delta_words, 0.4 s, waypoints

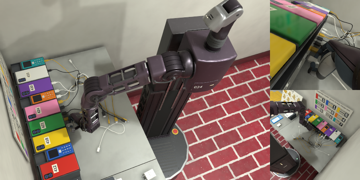R -159 1429 653, -38 92 -12, -38 -3 92, 6, tips 16 25 90, 15 50 92, 5 38 53, -8 36 47, -18 35 43. Base. Camera 1450, 11 84 53, 99 -12 0

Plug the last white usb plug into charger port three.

R left 6 near 2 tipaway 0 close 6t501510496i502491495m500499501r500500500l500500500 B500500500
